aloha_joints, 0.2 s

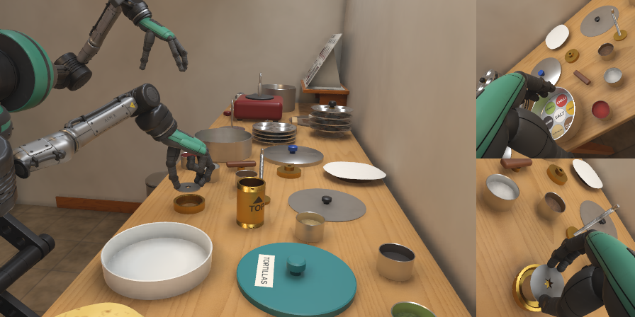R joints 80 12 -76 92 48 -72 43, 508 129 66, 0 1 -100, 81 58 0, 39, tips 15 18 124, 24 70 125, 6 74 126, -10 42 56, -22 42 51. L joints -34 77 86 121 92 -98 18, 358 426 296, 0 0 -100, -100 0 0, 96, tips 15 12 123, 21 -106 124, 4 -106 125, -13 -107 122, -28 -104 102. Torso joints 234. Base. Camera 712 -647 384, -11 94 -31, 99 12 2
[-0.587, 1.346, 1.506, 2.103, 1.600, -1.706, 0.311, 1.00, 0.015, 0.012, 0.123, 0.021, -0.106, 0.124, 0.004, -0.106, 0.125, -0.013, -0.107, 0.122, -0.028, -0.104, 0.102, 1.398, 0.211, -1.327, 1.613, 0.843, -1.258, 0.745, 0.40, 0.015, 0.018, 0.124, 0.024, 0.070, 0.125, 0.006, 0.074, 0.126, -0.010, 0.042, 0.056, -0.022, 0.042, 0.051, 0.234, 0.000, 0.000, 0.000]

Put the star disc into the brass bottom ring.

[-0.587, 1.346, 1.506, 2.104, 1.600, -1.706, 0.311, 1.00, 0.015, 0.012, 0.123, 0.021, -0.106, 0.124, 0.004, -0.106, 0.125, -0.013, -0.107, 0.122, -0.028, -0.104, 0.102, 1.379, 0.208, -1.340, 1.604, 0.823, -1.237, 0.749, 0.24, 0.016, 0.033, 0.122, 0.023, 0.063, 0.124, 0.006, 0.067, 0.124, -0.010, 0.042, 0.056, -0.021, 0.041, 0.052, 0.234, 0.000, 0.000, 0.000]
